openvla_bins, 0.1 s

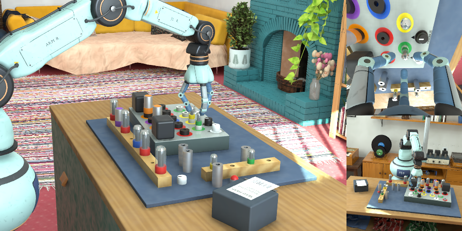R 83 -23 1742, 0 95 30, 97 7 -22, 46, tips 0 -31 146, 27 16 146, -27 15 147. Base. Camera 646, 1 -95 -31

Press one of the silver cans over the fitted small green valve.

130 131 112 128 128 128 82 128 128 128 128 128 128 128 128 128 128 128 128
